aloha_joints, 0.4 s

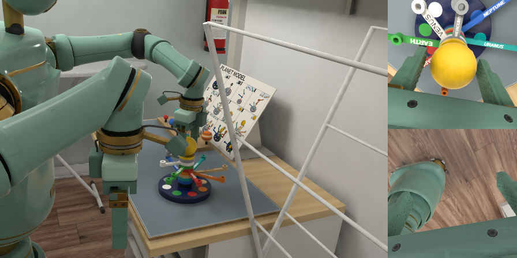R joints 139 88 -109 134 149 -128 93, 338 -367 245, 0 0 -100, 0 -100 0, 110. L joints 108 27 -101 96 126 -98 63, 513 107 151, -1 0 -100, 57 82 -1, 65. Torso joints 253. Base. Camera 353 -890 601, 16 92 -36, 99 -15 7
[1.893, 0.477, -1.767, 1.675, 2.201, -1.716, 1.092, 0.59, 2.422, 1.543, -1.903, 2.343, 2.606, -2.233, 1.621, 1.00, 0.253, 0.000, 0.000, 0.000]

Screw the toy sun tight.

[2.006, 0.452, -1.924, 1.672, 2.241, -1.557, 1.874, 0.59, 2.422, 1.543, -1.902, 2.343, 2.606, -2.233, 1.621, 1.00, 0.253, 0.000, 0.000, 0.000]
